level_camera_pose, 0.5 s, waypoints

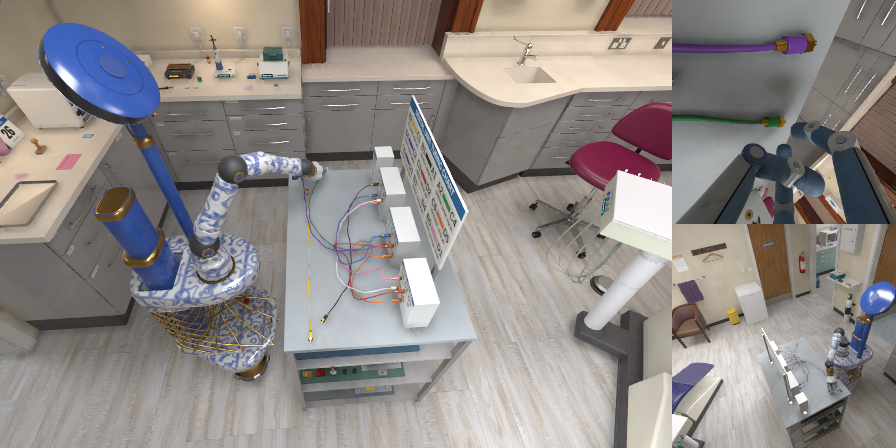R -65 1033 1219, 21 71 67, 19 -71 68, 26, tips 0 28 102, 15 9 147, -15 9 147. Base. Camera 1968, 1 75 66, 100 -2 0
R484758555521571567519429568026t500500500i500500500m500500500 B500500500

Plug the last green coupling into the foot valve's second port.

R483766554521571567520429568026t500500499
